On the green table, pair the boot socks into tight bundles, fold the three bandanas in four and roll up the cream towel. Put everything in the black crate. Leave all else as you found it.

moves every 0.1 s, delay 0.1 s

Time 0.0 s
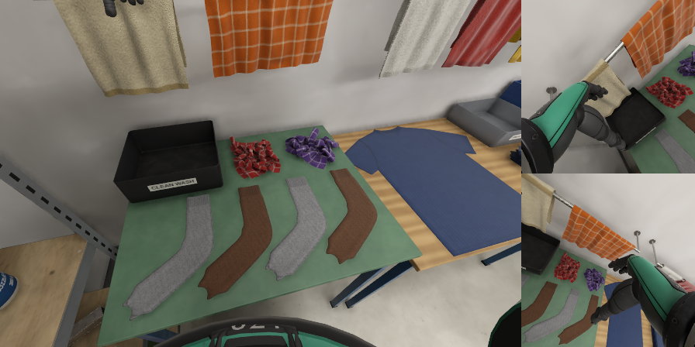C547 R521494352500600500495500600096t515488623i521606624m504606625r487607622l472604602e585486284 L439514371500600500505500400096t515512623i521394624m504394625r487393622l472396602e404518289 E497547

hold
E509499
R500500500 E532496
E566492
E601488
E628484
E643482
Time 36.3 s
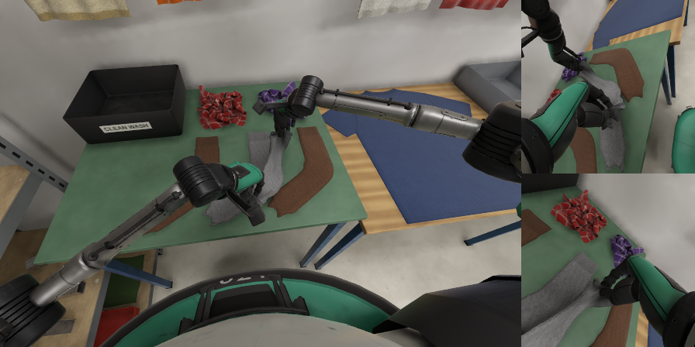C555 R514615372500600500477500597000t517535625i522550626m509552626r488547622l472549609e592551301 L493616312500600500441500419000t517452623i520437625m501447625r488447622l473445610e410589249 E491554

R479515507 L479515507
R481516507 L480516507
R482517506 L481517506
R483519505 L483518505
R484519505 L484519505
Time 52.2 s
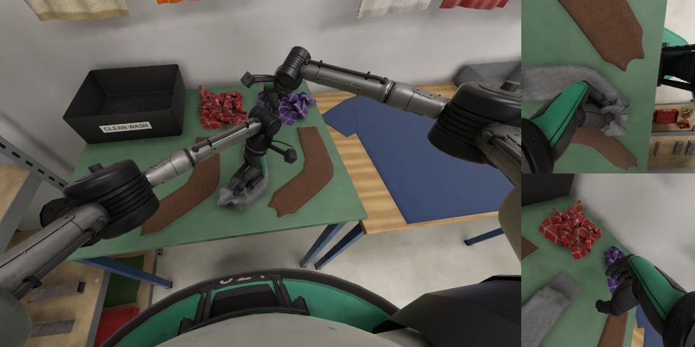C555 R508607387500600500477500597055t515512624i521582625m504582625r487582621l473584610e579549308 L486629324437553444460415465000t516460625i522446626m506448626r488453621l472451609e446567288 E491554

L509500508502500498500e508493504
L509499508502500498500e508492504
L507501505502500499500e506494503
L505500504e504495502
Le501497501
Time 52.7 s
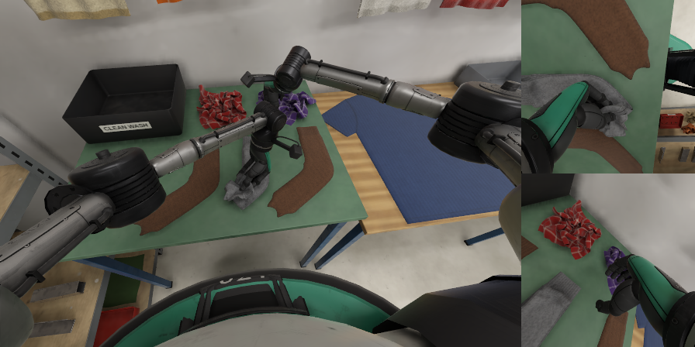C555 R508607386500600500477500597055t515512624i521582625m504582625r487582621l473584610e579549308 L490630328438557446457418463000t516460625i522446626m506448626r488453621l472451609e450563290 E491554

hold
hold
hold
L500499500500499499500t505460477i497522489m499510494r499497500l500498500
Lt502481491i498507496m498498498r499488501l498491501e498496501
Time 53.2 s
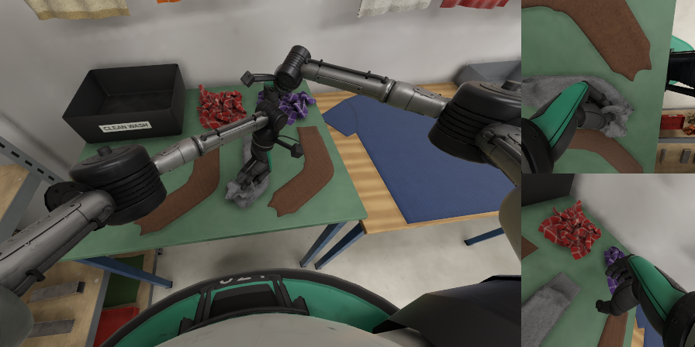C555 R508607386500600500477500597055t515512624i521582625m504582625r487582621l473584610e580549308 L490629328438557446457418462000t516460625i522446626m506448626r488453621l472451609e450562290 E491554

L500499500t500509499i499489499m498485500r499479501l499479501
L499498500t499519500i499482500m499486499r499479500l500478500
Lt500523500i500483499m499483500r501486499e498495503
L500498500t500515500i500490499m500491500r501493499l502493499
Lt500504500i500498500m500496501
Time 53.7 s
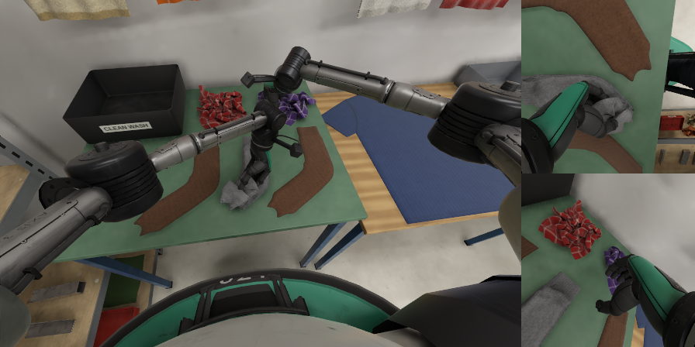C555 R508608386500600500477500597055t515512624i521582625m504582625r487582621l473584610e579549308 L490629328439558446457418462033t515477624i521428625m504430625r487429621l472427610e449561291 E491554

L501498499i500501500m500499500e499495503
hold
L500498500i500501500
L502497502500500499500
L504495505501500498500
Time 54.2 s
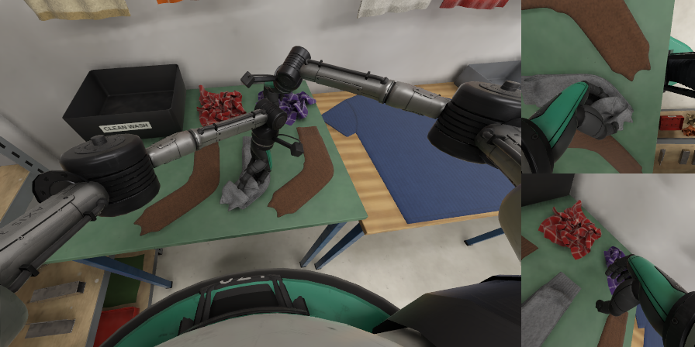C555 R508607386500600500477500597055t515512624i521582625m504582625r487582621l473584610e579549308 L491628328439558446457418462036t515479624i521428625m504428625r487427621l473426610e449559292 E491554

L507492506504500496500
L508489507506500494500
L508487507508500491500
L506486506509500490500
L504484504510500488500
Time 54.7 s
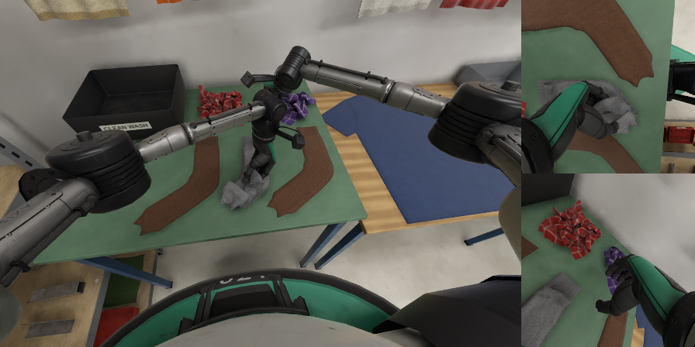C555 R508607386500600500477500597055t515512624i521582625m504582625r487582621l473584610e579549308 L494624332446568451449427455036t515479624i521428625m504428625r487427621l473426610e445558293 E491554

L502483502511500487500
L499482499512500486500
L497482496512500486500
L494483494513500485500
L491485493513500485500
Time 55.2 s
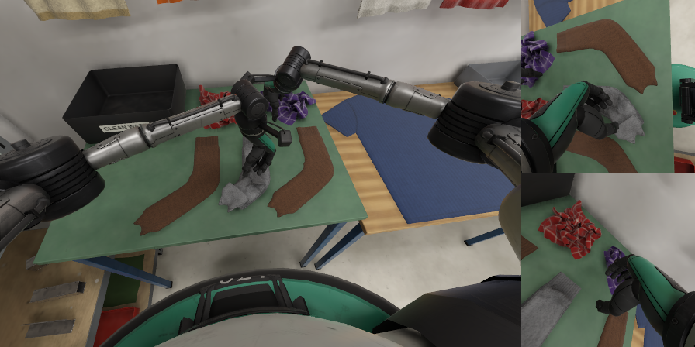C555 R508607386500600500477500597055t515512624i521582625m504582625r487582621l473584610e579549308 L495616333464588468434452442036t515479624i521428625m504428625r487427621l473426610e427558290 E491554

L489489491513500485500
L489492490512500485500
L489496489512500486500
L489499490512500487500
L493500493508500491500
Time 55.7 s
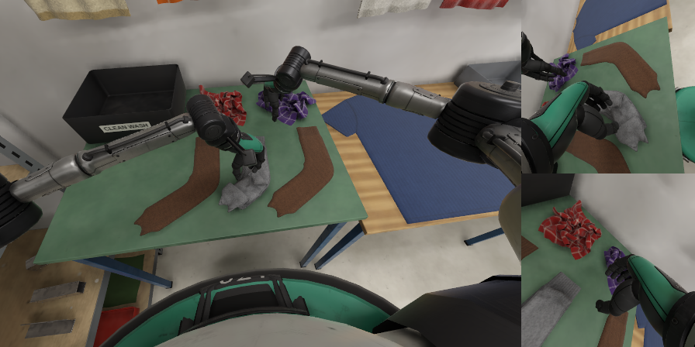C555 R508607386500600500477500597055t515512624i521582625m504582625r487582621l473584610e580549308 L491612329488599490426485435036t515479624i521428625m504428625r487427621l473426610e406562278 E491554

hold
hold
hold
hold
L496501498501499499500t500502500i500497500m500498500r500498500l500497500
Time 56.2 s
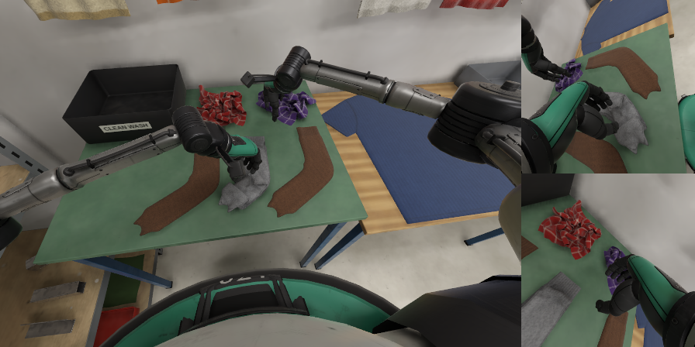C555 R508607386500600500477500597055t515512624i521582625m504582625r487582621l473584610e579549308 L490612328494600495425492434036t515479624i521428625m504428625r487427621l473426610e401563272 E491554

L493503495502499497500
L490505491504498495500i500498500
L488507490505498494500
L486509488506497494500
L486511488507497493500
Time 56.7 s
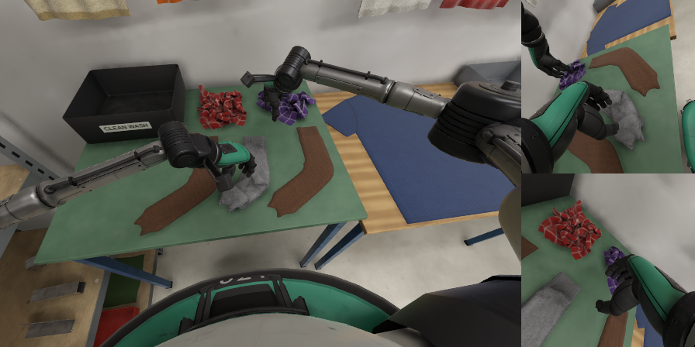C555 R508607387500600500477500597055t515512624i521582625m504582625r487582621l473584610e579549308 L486614325501600500427501432040t515480624i521426625m504426625r487426621l473423610e396564266 E491554

L487513489507498493500
L488516490507498493500
L491518492507498493500
L494520494507499493500
L497520497506500493500
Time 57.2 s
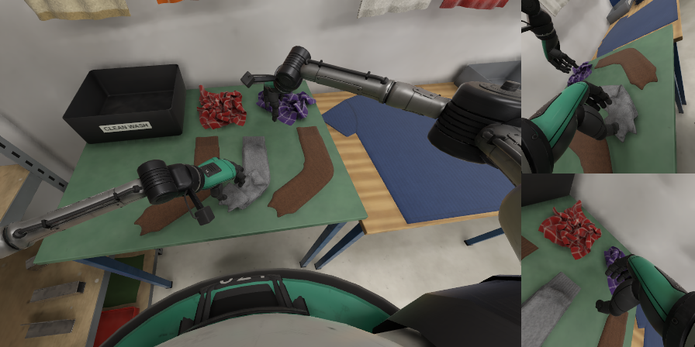C555 R508607387500600500477500597055t515512624i521582625m504582625r487582621l473584610e580549308 L481622321513598513431518430040t515480624i521426625m504426625r487425621l473423610e388566252 E491554

L498520499505500494500
L499519500504500496500
L500517500503500497500
L500513499502500498500
L500508499502500499500
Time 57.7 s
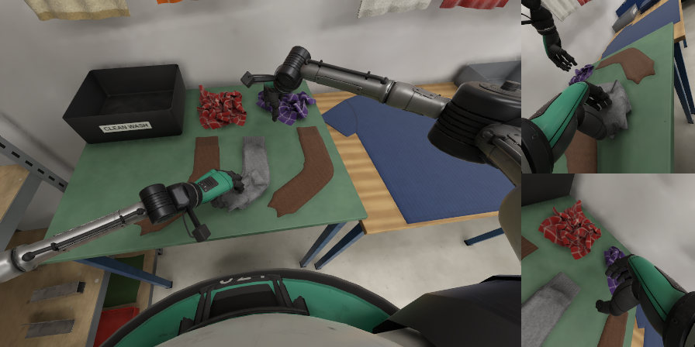C555 R508607386500600500477500597055t515512624i521582625m504582625r487582621l473584610e580549308 L481631320521596520433529432040t515480624i521426625m504426625r487425621l473423610e388570246 E491554

L500504500
L500501500
hold
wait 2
L500501500
hold
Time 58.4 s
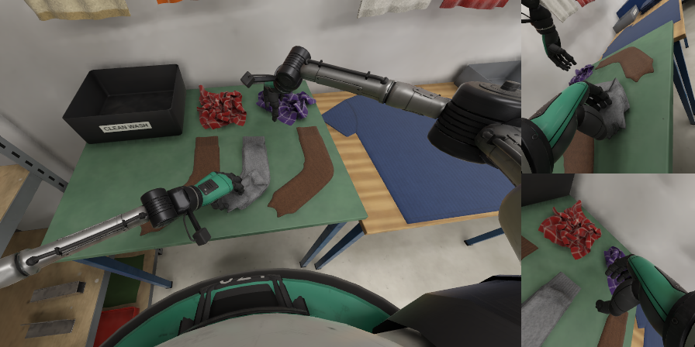C555 R508607387500600500477500597055t515512624i521582625m504582625r487582621l473584610e579549308 L480633320521595522433530432040t515480624i521426625m504426625r487425621l473423610e389571244 E491554

L501501500
L501501500
L501502500
L500502500
hold
hold
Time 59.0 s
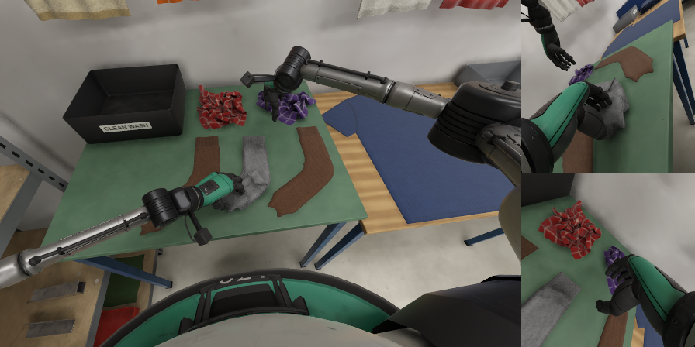C555 R508607387500600500477500597055t515512624i521582625m504582625r487582621l473584610e579549308 L481633320521595521433530432040t515480624i521426625m504426625r487425621l473423610e389571245 E491554

Lt500501500
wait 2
L500502501500499499500t500497500i500504500m500503500r500504500l500502500
L501502502t500496500i500505500m500505500r500505500l500503500
L502502502501499499500i500505500l500503500
L502502502502500499500t500496500i500505500m500504500r500504500l500503500
L502502502502500498500t500497500i500505500m500504500r500504500l500504500
L501502502503500497500t500497500i500506500m500504500r500504500
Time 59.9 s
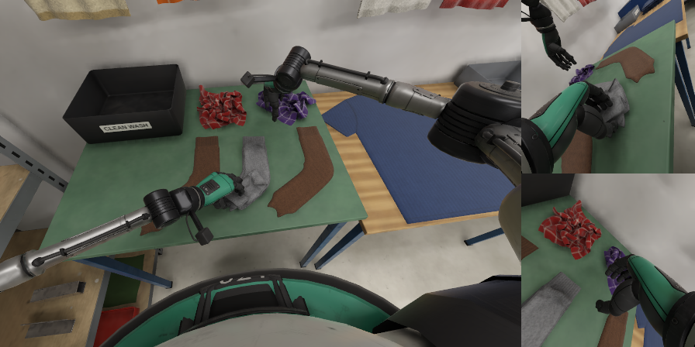C555 R508607387500600500477500597055t515512624i521582625m504582625r487582621l473584610e579549308 L481633321522595522434532432030t515476624i521431626m504431625r487431621l473426610e390572244 E491554

L502502502505500496500t500497500i500506500m500505500r500504500l500504500
L501502502506500494500i500506500r500504500l500505500
L501502502508500492500t500498501i500506500m500505501r500504500l500505500
L501502501509500491500t500498501i500506500m500505501r500504500l500505500
L501503500511500490500t500498501i500506500m500505500r500504500l500506500
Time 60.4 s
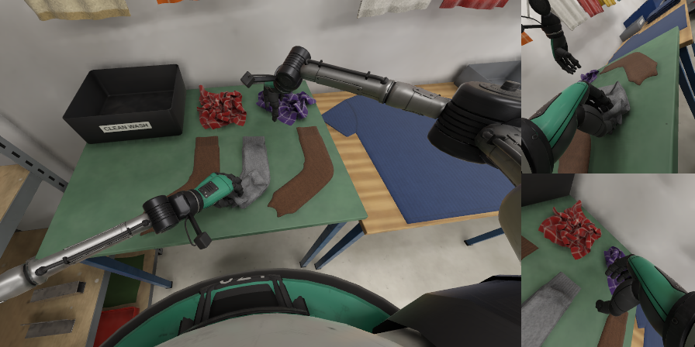C555 R508607387500600500477500597055t515512624i521582625m504582625r487582621l473584610e579549308 L482634322530590530437543435016t515470624i521440626m504437625r487437621l473433610e391575240 E491554

L501503501512500489500t500497500i500507499m500506499r500504500l500506500
L500503501509500491500t500496500i500507499m500506499r500505500l500506500
L501501501506500495500t500497500i500507499m500505500r500505500l500506500
Lt500496500m500505500r500505500l500506500
Lt500501500i500507498m500506500r500505500l500506500
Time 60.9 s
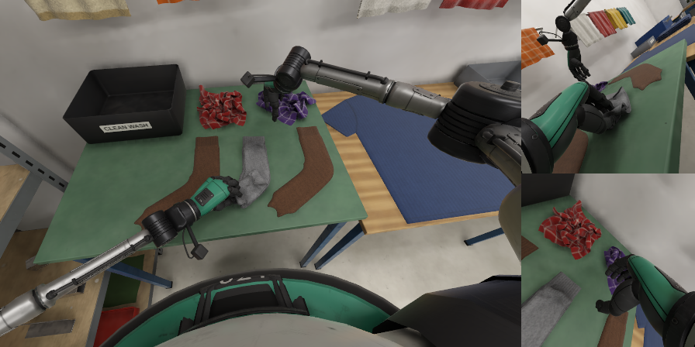C555 R508607387500600500477500597055t515512624i521582625m504582625r487582621l473584610e580549308 L483633323543579543445561443005t515465624i521446626m504445626r487444621l472442610e395581232 E491554

Li499504499m500506499r500505500l500506499
Lt500497500i499504499m500502499r500506500l500505499
Lt501481494i498512496m501505497
Lt504466485i498520491m501509494
Lt506456475i497527486m501513492
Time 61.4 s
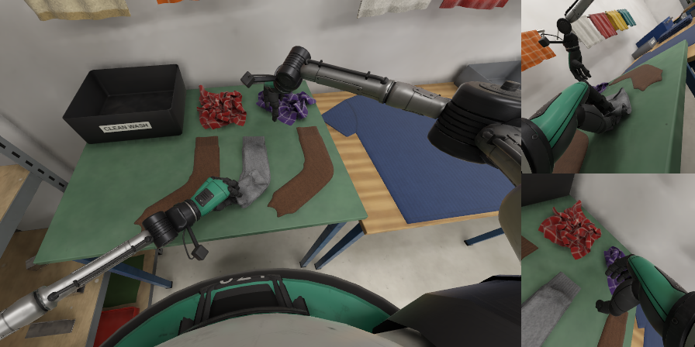C555 R508607387500600500477500597055t515512624i521582625m504582625r487582621l473584610e579549308 L483633323543579544445562444003t515466625i521448626m504448626r487452622l472451609e395581231 E491554

Lt506457476
hold
hold
L501496501498500501500m500513493
L502492502496500503500i496528486
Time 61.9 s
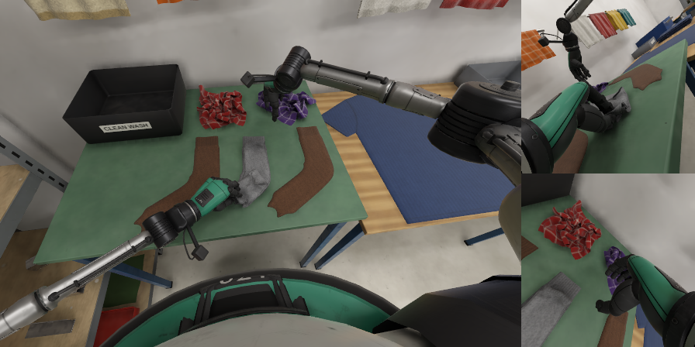C555 R508607387500600500477500597055t515512624i521582625m504582625r487582621l473584610e579549308 L483634323543579544445561443001t516464624i521447626m505448626r487453622l472451609e395582231 E491554

L503488503494500506500
L504485504492500508500t506457476i496529485
L505483506490500510500
L507483508488500512500
L508485508488500512500
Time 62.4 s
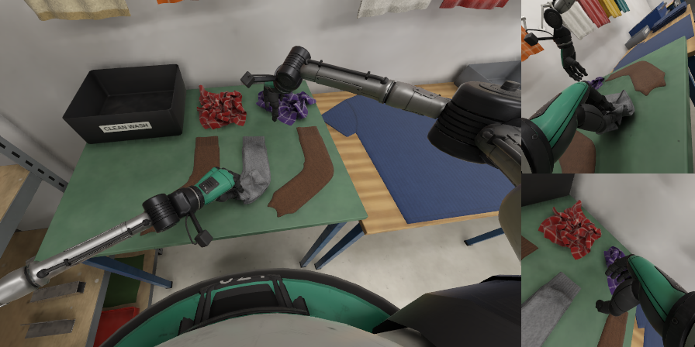C555 R508607387501600500477500597055t515512624i521582625m504582625r487582621l473584610e579549308 L485627325532589533438546436000t516463625i522448626m502451625r487453622l472451609e391576240 E491554

L508488508489500510500m503511494
L507492506492500508500
L505494504494500506500
Lm499513493
hold
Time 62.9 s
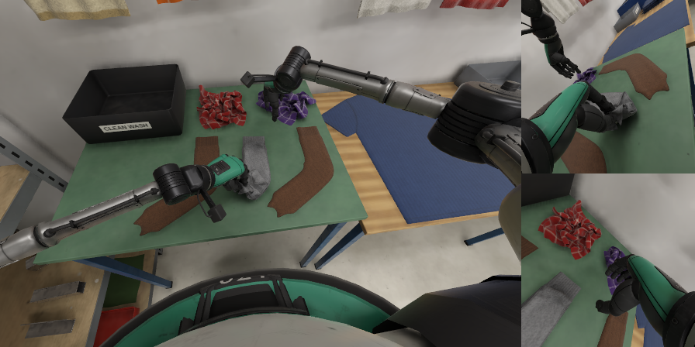C555 R508607386500600500477500597055t515512624i521582625m504582625r487582621l473584610e579549308 L487623327518596519433526431000t517464625i522448626m507450626r487453622l472451609e392570254 E491554

hold
L500499500
Lt505457475
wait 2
L502500502498500502500
L504500504496500504500
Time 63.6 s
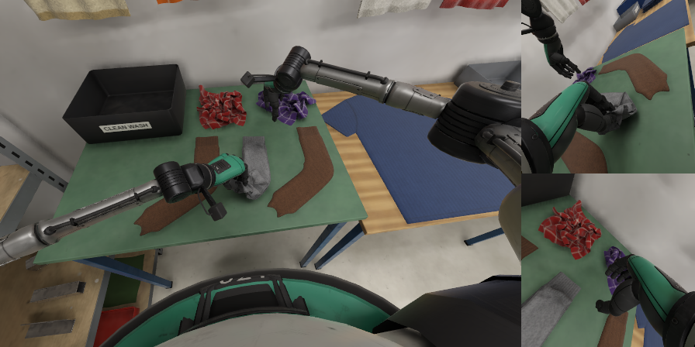C555 R508607386500600500477500597055t515512624i521582625m504582625r487582621l473584610e579549308 L488623327518597518433526431000t516464625i522448626m502453625r487453622l472451609e392570255 E491554

L507499506493499507500
L508499508491499509500
L510498510489499510500
L510498510488499511500
L510499510488498511500
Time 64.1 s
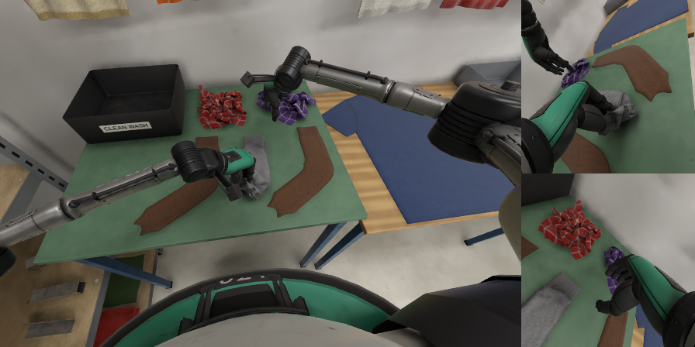C555 R508607387501600500477500597055t515512624i521582625m504582625r487582621l473584610e579549308 L491623331505600504431506427000t516464625i522448626m503453625r487453622l472451609e399569264 E491554

L509500510488498511500
L509502511488498511500
L509504511488499511500
L509507511488498511500
L509509511489498511500
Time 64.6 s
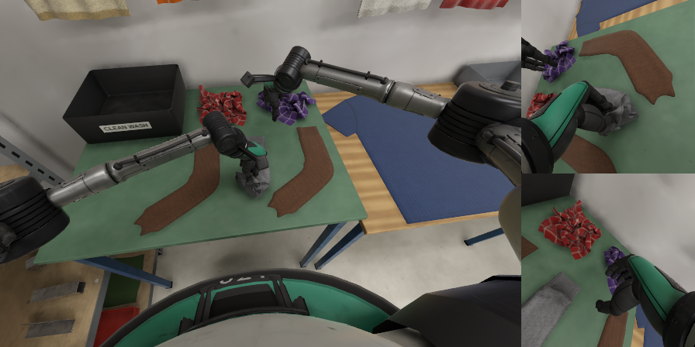C555 R508607387501600500477500597055t515512624i521582625m504582625r487582621l473584610e579549308 L495625335486597482435477427000t516464625i522448626m503453624r487453622l472451609e413567279 E491554

L508510510490498509500
L507510509492498507500
L504508507495498505500
L502506504497499503500
hold
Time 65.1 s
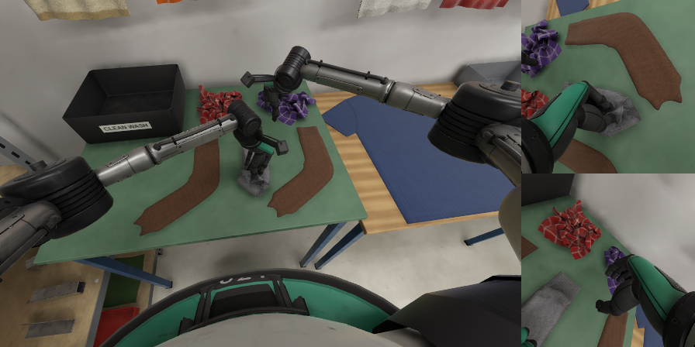C555 R508607386500600500477500597055t515512624i521582625m504582625r487582621l473584610e579549308 L497629339474591468442459430000t516464625i522448626m503453624r487453622l472451609e428565286 E491554

L500501500
hold
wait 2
L500500500501500501500t504461479i497524488m502507495r500498501l499498501
Lt501481491i499506496m501494499r500491501l498489502
Lt499507499i499485500m500482501r499481501l499479501
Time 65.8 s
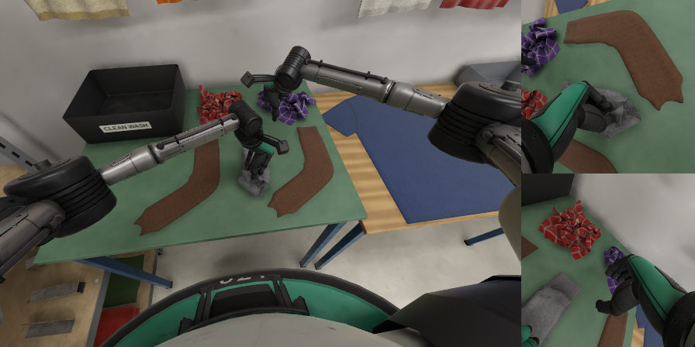C555 R508607386500600500477500597055t515512624i521582625m504582625r487582621l473584610e579549308 L497630339473591467442458430000t516464625i522448626m502453624r487453622l472451609e429565287 E491554

L500499500t499518500i500479499m500476501r499476500l501478500
Lt499522501i499480498m502479500r501482500
L501498500t500515501i500488499m502488500r501490499l501491499
Lt500505500i500496500m501496500r501496499l501496499
L500498500t500499500i500500501
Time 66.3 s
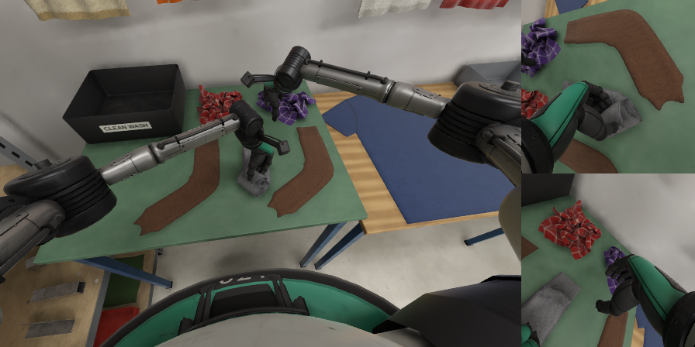C555 R508607386500600500477500597055t515512624i521582625m504582625r487582621l473584610e579549308 L497629339473591468442458430041t515481624i521425625m504426625r488427622l472426610e429565287 E491554

Lt500499500e498496502
L500498500t500499500i500501500
L501495500501499499500
L501490500503499497500
L500486500506500495500
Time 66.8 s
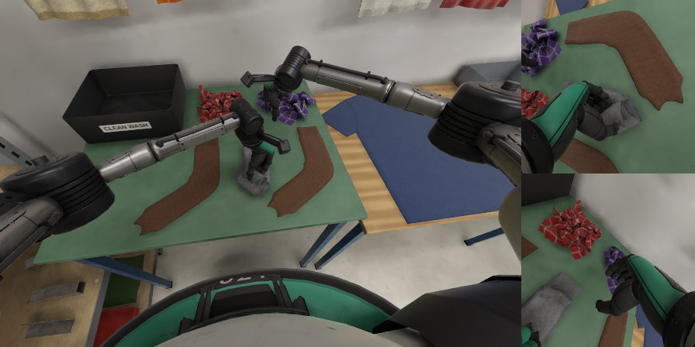C555 R508607386500600500477500597055t515512624i521582625m504582625r487582621l473584610e579549308 L498628339473591468442458430040t515481624i521426625m504425625r488425622l473423609e429564287 E491554

L498484499509500493500
L496482497511498491500
L494482494513496490500
L493484492513495490500
L493487491514495490500
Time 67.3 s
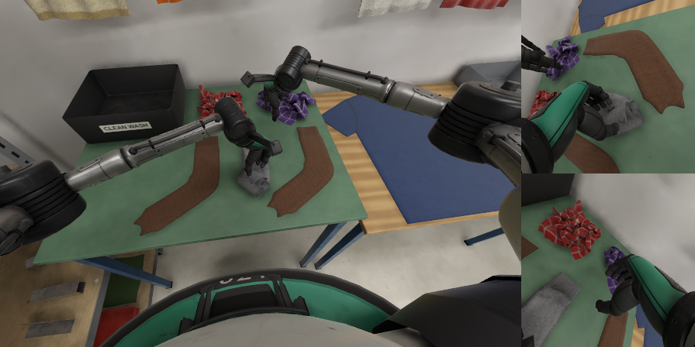C555 R508607386500600500477500597055t515512624i521582625m504582625r487582621l473584610e579549308 L497620339486598483440478423040t515481624i521426625m504425625r488425622l473423609e417565283 E491554

L491491491514495490500
L491494490513496491500
L494498493508497494500
hold
hold
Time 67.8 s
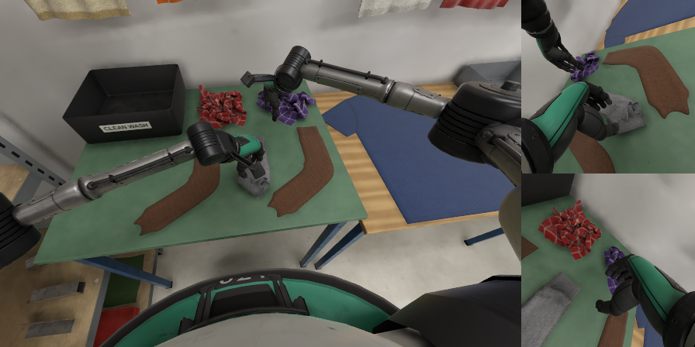C555 R508607387500600500477500597055t515512624i521582625m504582625r487582621l473584610e580549308 L494616336502600505445505416040t515481624i521426625m504425625r488425622l473423609e404568272 E491554

hold
L500500500
L499500498501501499500
L498502495503502498500
L496506491506503496500
